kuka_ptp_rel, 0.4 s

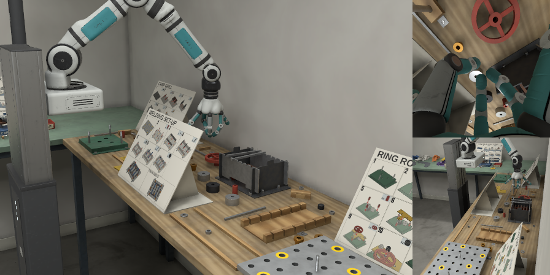R joints 22 42 99 6 39 62, 581 -186 163, 3 6 -100, 3 -100 -6, 16, tips 0 -16 147, 113 -36 129, 9 13 146, -9 12 146, -112 -36 130. Torso joints 865. Base. Camera -389 -1732 654, 50 82 -27, 85 -52 1

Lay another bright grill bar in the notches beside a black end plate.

PTP_REL {A1 -8.28, A2 -6.04, A3 11.59, A4 0.34, A5 -6.10, A6 7.86}
GRIP(15.8)
